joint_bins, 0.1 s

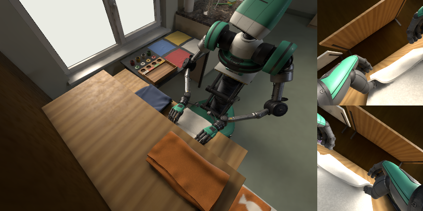R joints 24 27 -41 91 -62 -26 96, 628 -93 43, 76 17 -63, 63 8 78, 34, tips 15 23 124, 21 72 125, 4 71 125, -12 70 122, -28 71 109. L joints 30 32 -49 90 -62 -29 103, 634 101 43, 76 -18 -63, -62 10 -78, 35, tips 15 -22 124, 21 -72 125, 4 -71 125, -13 -70 122, -28 -71 109. Torso joints 224. Base. Camera 1035 202 949, -39 -43 -81, -69 73 -6

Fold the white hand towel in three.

128 128 128 128 128 128 128 85 128 128 128 128 128 128 128 128 128 128 128 128 128 128 128 128 128 128 128 128 128 128 83 128 128 128 128 128 128 128 129 128 128 128 128 128 128 128 128 128 128 128
